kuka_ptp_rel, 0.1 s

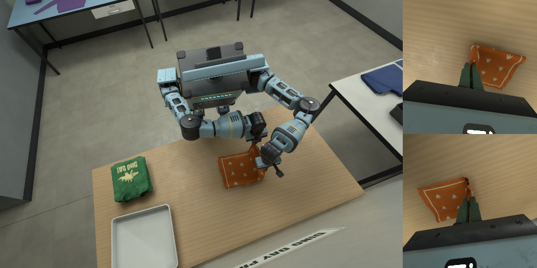R joints 128 -13 -93 81 -81 80 -90, 400 181 181, 4 11 -99, -7 99 11, 5. L joints 122 34 -89 91 -90 98 60, 550 198 178, 0 11 -99, 7 -99 -11, 3. Torso joints 394. Base. Camera 834 -109 1131, -49 0 -87, 13 99 -7

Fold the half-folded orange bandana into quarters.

R: PTP_REL {A1 -0.07, A2 0.82, A3 -0.10, A4 1.08, A5 -0.14, A6 -0.16, A7 0.25}
R: GRIP(4.1)
L: PTP_REL {A1 -0.21, A2 -0.79, A3 -0.05, A4 -0.34, A5 -0.12, A6 -0.14, A7 0.46}
L: GRIP(5.2)
